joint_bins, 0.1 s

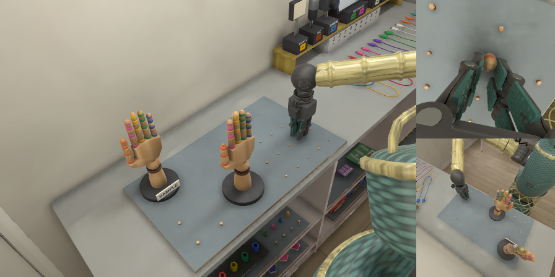R joints 136 63 43 115 -74 -78 -54, 641 -380 42, -1 0 -100, -99 -12 1, 17. Torso joints 427. Camera 26 308 892, 64 -33 -69, -54 -83 -11

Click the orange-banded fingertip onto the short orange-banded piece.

131 125 130 127 133 125 129 1 128
